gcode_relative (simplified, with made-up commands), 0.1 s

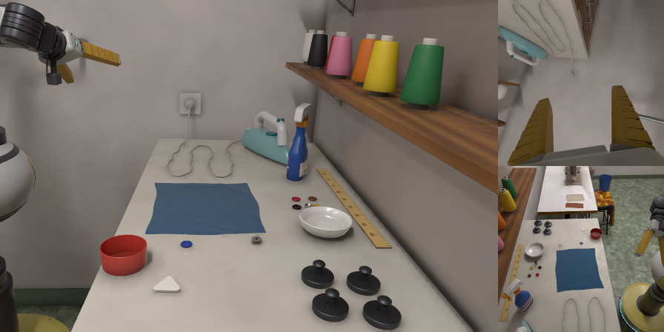R 304 -151 302, 82 41 -41, -56 74 -37, 111. Camera -278 -1160 437, 74 59 -33, 64 -76 6

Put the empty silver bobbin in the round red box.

G91 G1 X-0.1 Y0.0 Z-0.1
